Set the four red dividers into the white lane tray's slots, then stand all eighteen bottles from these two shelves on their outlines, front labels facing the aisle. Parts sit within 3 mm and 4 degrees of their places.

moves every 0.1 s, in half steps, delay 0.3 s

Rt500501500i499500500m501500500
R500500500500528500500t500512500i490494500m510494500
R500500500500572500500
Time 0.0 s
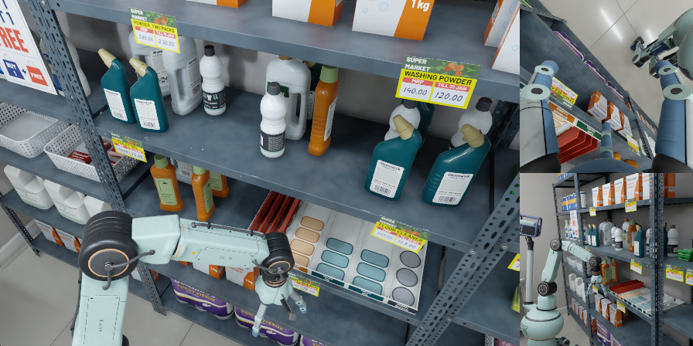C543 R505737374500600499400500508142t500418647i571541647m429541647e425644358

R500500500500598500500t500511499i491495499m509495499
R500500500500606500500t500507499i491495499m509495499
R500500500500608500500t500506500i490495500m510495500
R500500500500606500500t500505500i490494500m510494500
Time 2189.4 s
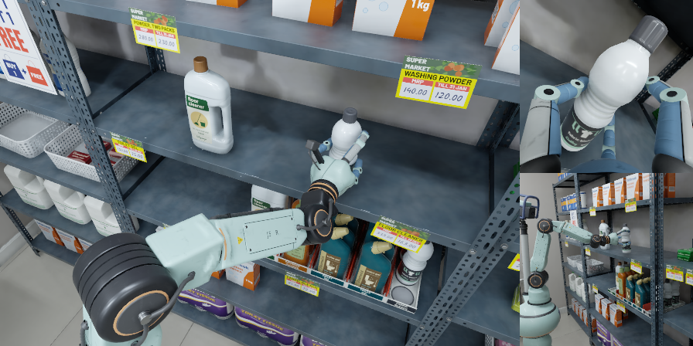C543 R546634417544499590590495456076t500464648i540532647m459531648e453603313

R518534430
R523548440
R532568447
R539582454
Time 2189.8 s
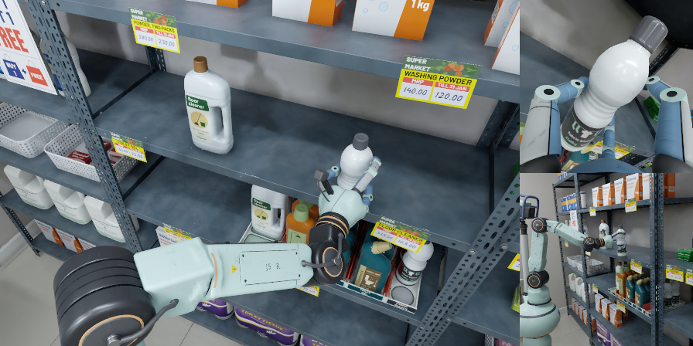C543 R548637398544499590590495456076t500464647i540532647m459532648e450602308

R545590461
R548592467500502500500
R549592471
R549592475
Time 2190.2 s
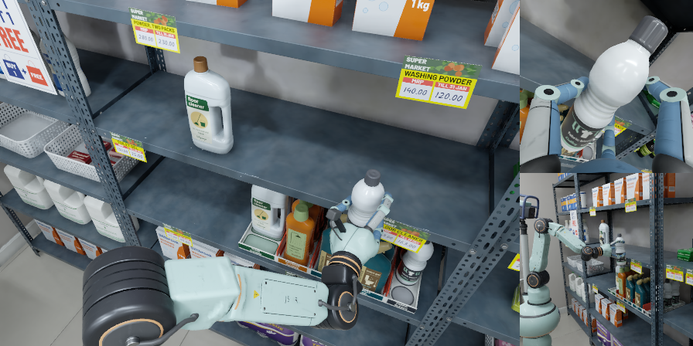C543 R555651386544499590590495456076t500465647i540532647m459532648e458604309

R551594475
R551592475500502500500
R549590477
R551592477
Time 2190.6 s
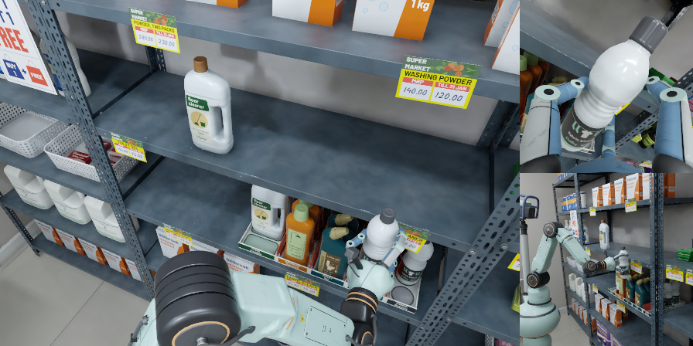C543 R565672379544499590590495456076t500465647i540532647m459532648e478611312

R551592477
R551592477
R551590475500502500500
R549588477
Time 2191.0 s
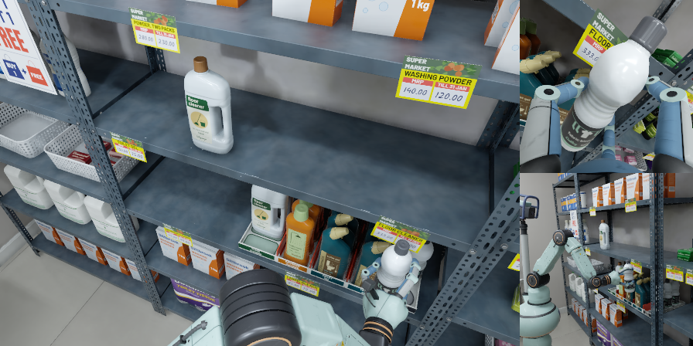C543 R577693374545498590589496455076t500465647i540532647m459532648e498624313

R540574482
R533558492
R527530515
R524510539
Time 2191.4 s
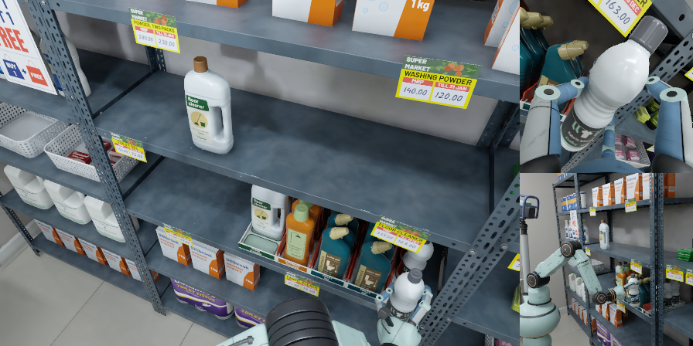C543 R588713369545498589589495455076t500465647i540532647m459532648e513642311

R527500563
R532496576
R527496565
R519496544
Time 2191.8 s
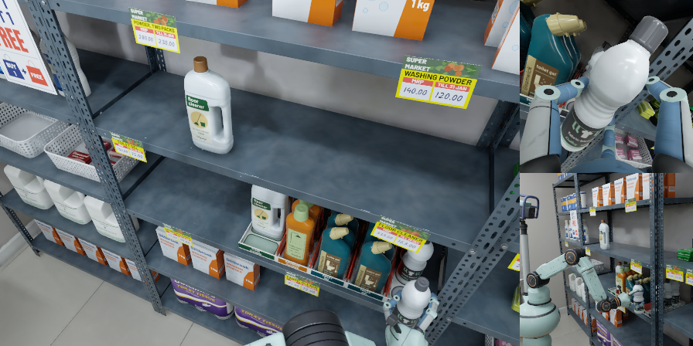C543 R595722372545498589589496455076t500465647i540532647m459532648e519651313

R510496521
R501496506
hold
hold
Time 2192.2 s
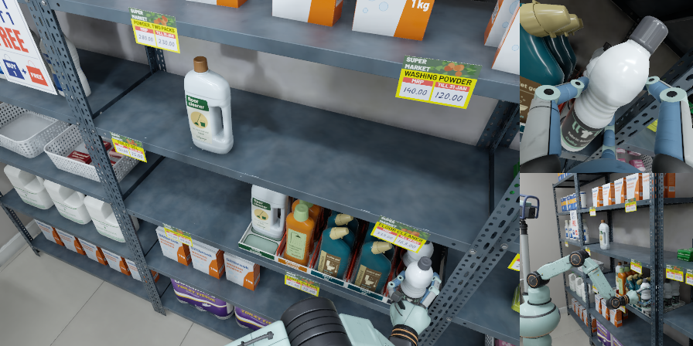C543 R602722386545498589589495455076t500465647i540532647m459532648e519656320

hold
hold
hold
R508498517
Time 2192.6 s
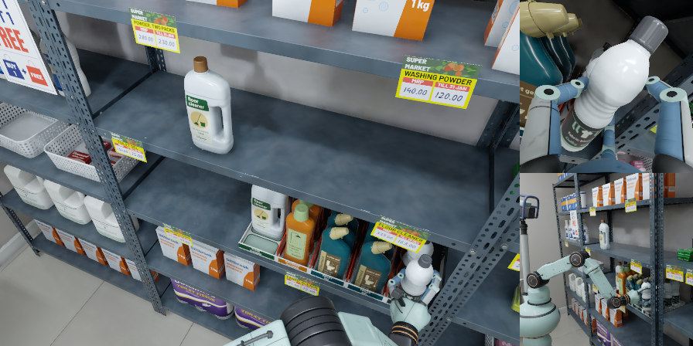C543 R602722386545498589589495455076t500465647i540532647m459532648e519656321

R516500536
R518508542
R514518536
R508528523
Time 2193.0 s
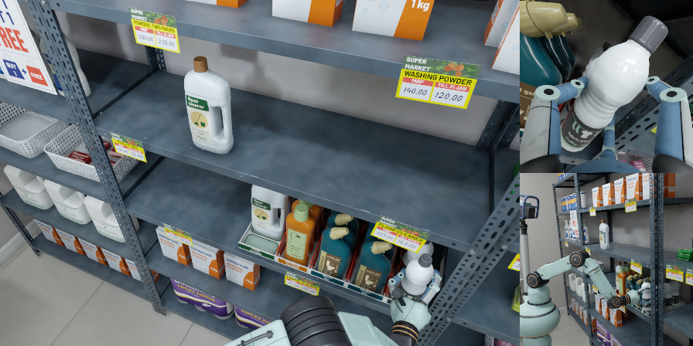C543 R603722388545499589589495455076t500465647i540532647m459532648e519657322

R505534511
R502532502500502498500
R500524500
R498512500500500500500
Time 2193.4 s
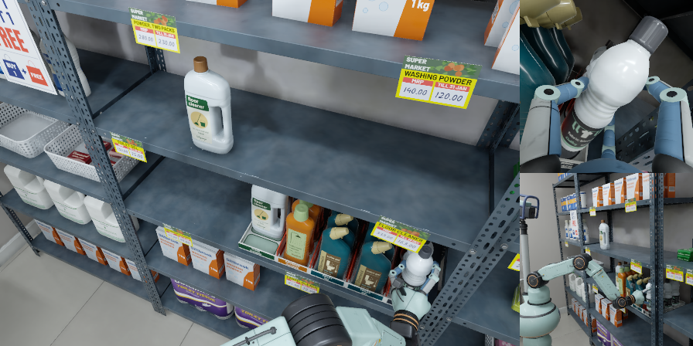C543 R606726396545498589589495455076t500465647i540532647m459532648e521663326

R498502500
hold
hold
hold
